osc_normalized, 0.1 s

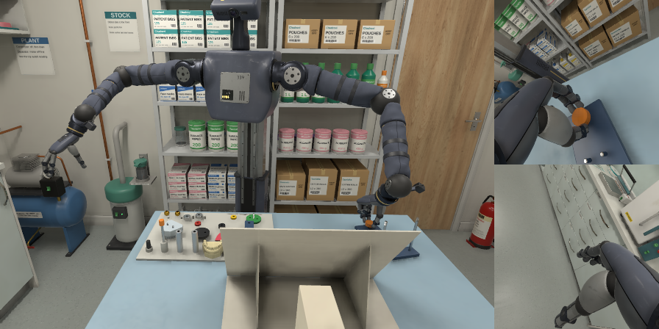R 475 -541 185, 0 0 -100, 91 -42 0, 96, tips 15 -12 123, 21 106 124, 4 106 125, -13 107 122, -28 104 102. L 213 559 41, -1 0 -100, 84 55 -1, 25, tips 15 -27 125, 23 -67 126, 6 -67 125, -10 -43 56, -22 -42 51. Base. Camera 1217 436 615, -88 -30 -37, -33 94 1

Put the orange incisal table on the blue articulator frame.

[0.000, 0.000, 0.000, 0.000, 0.000, 0.000, -1.00, 0.000, 0.000, 0.000, 0.000, 0.000, 0.000, 0.000, 0.000, 0.000, 0.000, 0.000, 0.000, 0.000, 0.000, 0.000, -0.001, -0.007, 0.000, 0.000, 0.000, 0.000, 0.79, 0.000, 0.000, 0.000, 0.000, 0.000, 0.000, 0.000, 0.000, 0.000, 0.000, 0.000, 0.000, 0.000, 0.000, 0.000, 0.000, 0.000, 0.000]
